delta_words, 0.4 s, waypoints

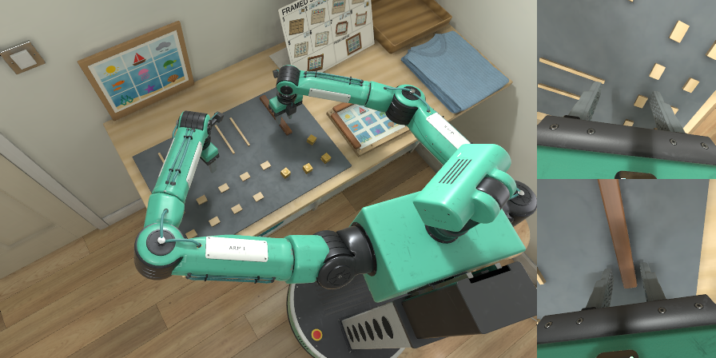R 92 1132 774, 0 100 0, 85 0 52, 38. L -171 1059 554, 1 100 0, 69 -1 -72, 70. Base. Camera 1188, 3 91 42, 100 -3 0

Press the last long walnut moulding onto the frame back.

R left 6 down 15 away 8 ccw 1 L right 0 B500500500
